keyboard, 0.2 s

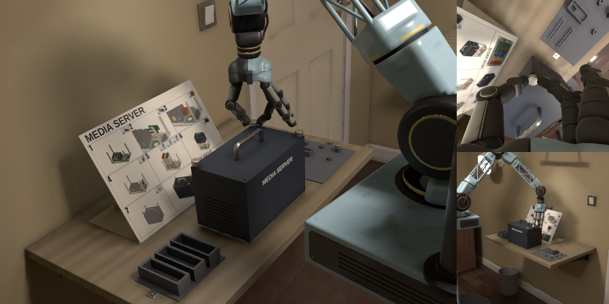R 21 596 1341, 0 100 0, 100 0 -6, 15, tips 0 -21 175, 30 98 175, 0 18 177, -30 102 174. Base. Camera 796, -4 46 89, 100 8 0

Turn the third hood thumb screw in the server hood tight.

> a1 w1 e21 x14
